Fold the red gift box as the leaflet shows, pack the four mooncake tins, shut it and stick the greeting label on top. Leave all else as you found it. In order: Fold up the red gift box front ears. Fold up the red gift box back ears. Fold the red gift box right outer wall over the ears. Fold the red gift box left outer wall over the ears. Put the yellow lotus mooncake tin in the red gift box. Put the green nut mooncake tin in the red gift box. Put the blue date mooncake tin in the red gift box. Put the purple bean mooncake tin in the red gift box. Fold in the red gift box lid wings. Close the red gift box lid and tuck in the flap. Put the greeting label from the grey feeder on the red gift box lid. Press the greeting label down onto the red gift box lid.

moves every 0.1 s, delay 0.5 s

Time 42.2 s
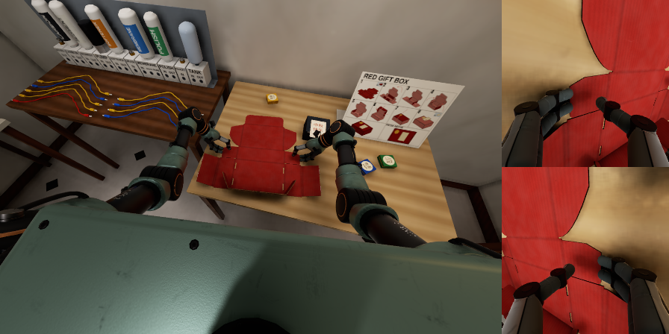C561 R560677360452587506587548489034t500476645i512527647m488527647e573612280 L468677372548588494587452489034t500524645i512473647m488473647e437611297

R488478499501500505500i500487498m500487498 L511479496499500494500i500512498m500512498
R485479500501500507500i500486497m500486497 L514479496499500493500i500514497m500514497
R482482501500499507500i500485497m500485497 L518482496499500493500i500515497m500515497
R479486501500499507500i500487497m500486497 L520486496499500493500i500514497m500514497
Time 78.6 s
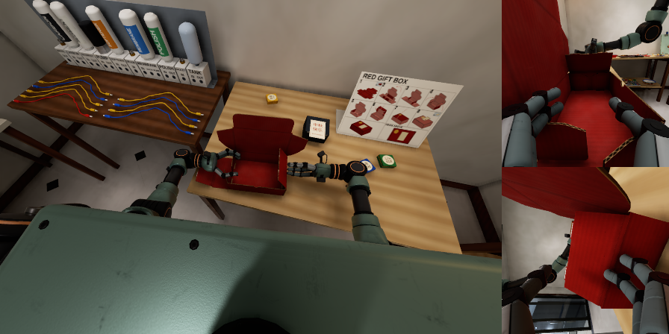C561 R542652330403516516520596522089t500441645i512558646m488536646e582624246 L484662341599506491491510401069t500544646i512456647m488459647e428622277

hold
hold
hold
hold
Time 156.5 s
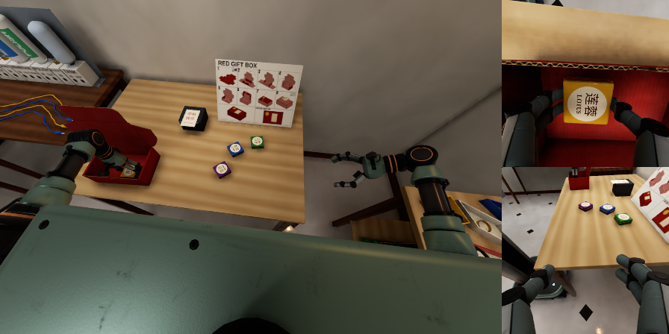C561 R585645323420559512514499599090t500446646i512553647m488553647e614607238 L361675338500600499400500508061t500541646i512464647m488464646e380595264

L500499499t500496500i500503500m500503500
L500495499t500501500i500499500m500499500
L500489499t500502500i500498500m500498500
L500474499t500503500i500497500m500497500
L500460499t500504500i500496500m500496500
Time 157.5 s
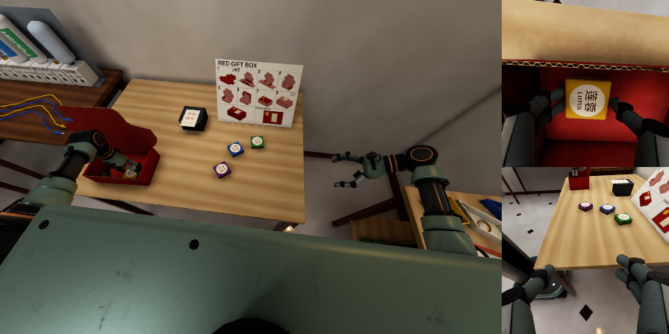C561 R585645322420559512514499599090t500446646i512553647m488553647e614607238 L361672338500600500400500508066t500544646i512462647m488461647e379595263

L553495515501476492500
L558498517501475492500
L559499517500475492500
L557499516500475491500
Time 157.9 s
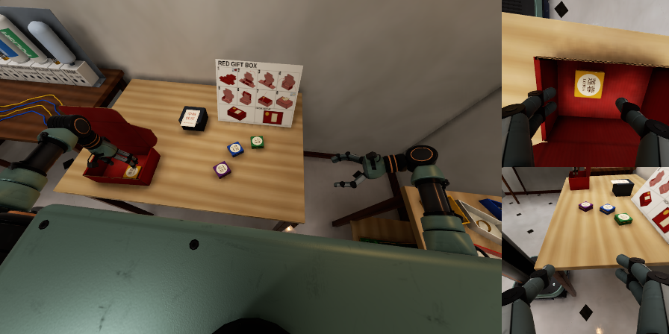C561 R585645323420559512514499599090t500446646i512553647m488553647e614607238 L366655340502600500400502501090t500554646i512448647m488447647e372583261

L557499516499476491500
L557500516498477491500
L558500517497478491500
L558499517497478490500
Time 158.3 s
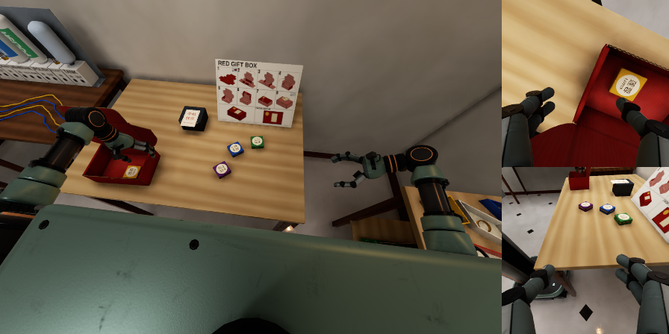C561 R585645323420559512514499599090t500446646i512553647m488553647e614607238 L389653347512599504406513467091t500554646i512447647m488447647e380595265

L557499517496479490500
L557501516495480490500
L558503517494482491500
L557504517493484491500
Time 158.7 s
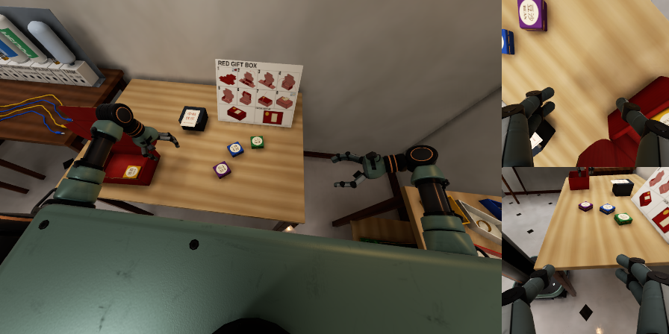C561 R585645323420559512514499599090t500446646i512553647m488553647e614607238 L414653354523597508426523437091t500554646i512447647m488447647e395608272

L557504517493484491500
L556505516493485492500
L555505516493486492500
L555504517493486492500
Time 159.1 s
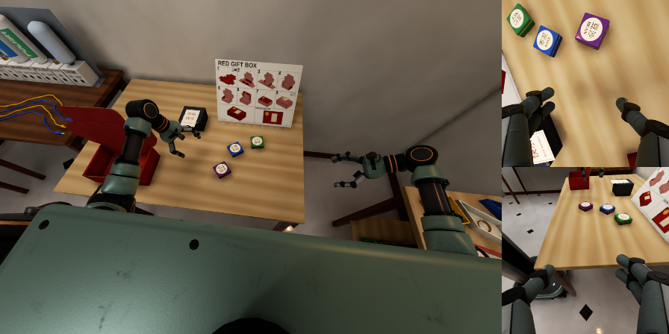C561 R585645322420559512514499599090t500446646i512553647m488553647e613607238 L439653361534594510452526416091t500554646i512447647m488447647e414616279

L557504517492487493500
L556504517492488494500
L558504517491488493500
L556504517491489493500
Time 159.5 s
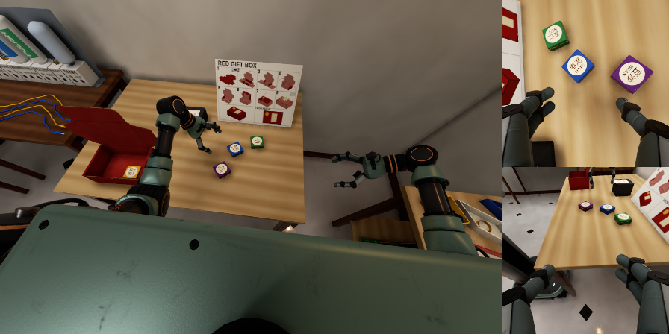C561 R585646322420559512514499599090t500446646i512553647m488553647e613607238 L463655369543590508475521405091t500554646i512447647m488447647e434617287

L552504515492490494500
L532502509496494497500
L511500502499497499500
hold
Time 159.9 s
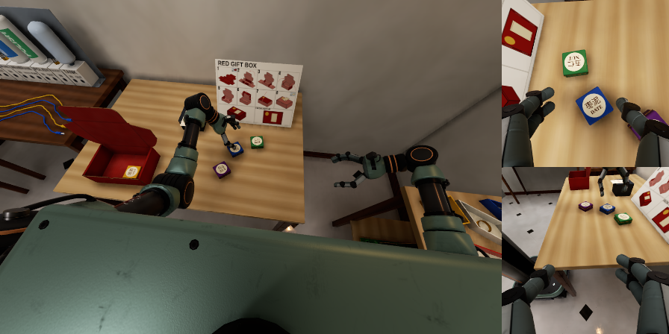C561 R585646322420559512514499599090t500446646i512553647m488553647e613607238 L488658377551586506496510401091t500554646i512447647m488447647e450611295

hold
hold
hold
L499499500
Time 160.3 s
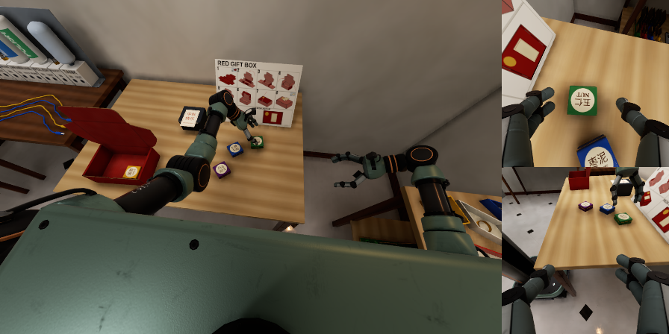C561 R584646322420559512514499599090t500446646i512553647m488553647e613607237 L506659382555583504507500400091t500554646i512447647m488447647e457604301

L498499500
hold
hold
hold
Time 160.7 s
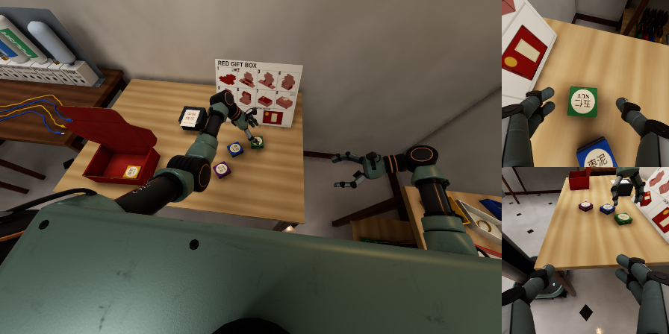C561 R585645322420559512514499599090t500446646i512553647m488553647e613607238 L506659382556583504508500400091t500554646i512447647m488447647e458604301

L500512500t500493500i500503500m500504500
L501525502500501500500t500492500i500504500m500505500
L501531502t500494500i500504500m500505500
L500529502t500499500i500504500m500505500
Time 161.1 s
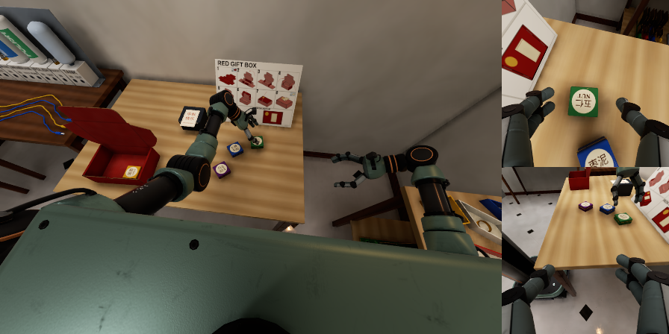C561 R584646322420559512514499599090t500446646i512553647m488553647e613607238 L506659382556583504508500400091t500554646i512447647m488447647e457604301

L500524500i500504500m500505500
L499517500t500500499i500505500m500505500
L498511498t500498500i500505500m500505500e501469521
L498504497t500497500i500505500m500505500e501480513
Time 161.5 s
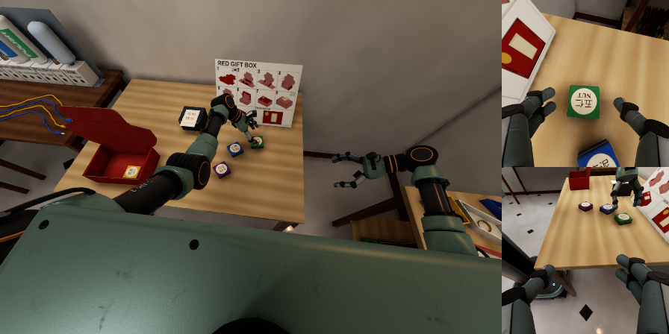C561 R584646322420559512514499599090t500446646i512553647m488553647e613607238 L507666383556583504507500400081t500548646i512449647m488450647e457600305

Lt500497500i500505500m500505500
Lt500497500i500505500m500505500
Lt500496500i500505500m500505500
Lt500495500i500505500m500505500
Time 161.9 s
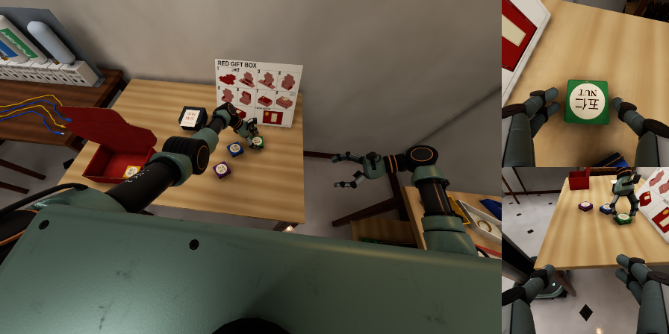C561 R585646322420559512514499599090t500446646i512553647m488553647e613607238 L507676384556583504507500400075t500548645i512454647m488456647e458589313

Lt500500499i500505500m500505500
Lt500501500i500505500m500500499e500504497
L500499496t500495500i500503500m500503500e500510494
Lt500487499i500505499m500506499e500510493
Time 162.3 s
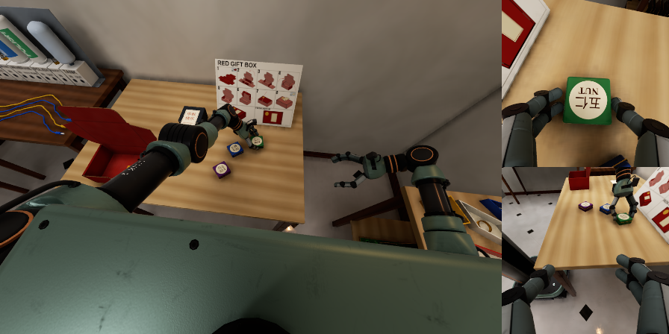C561 R584645322420559512514499599090t500446646i512553647m488553647e613607238 L507677383556583504507500400067t500545646i512460647m488461647e458587315

Lt500481498i500510498m500511499
Li500511498m500512498
Lt500483498i500513498m500514498
hold
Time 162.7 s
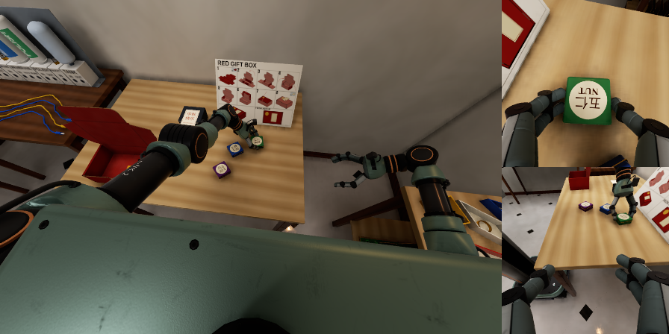C561 R585645322420559512514499599090t500446646i512553647m488553647e613607238 L507677383556583504507500400064t500545645i512464647m488464647e458588314

hold
L498492498
L498485497
L498481496
L498480497
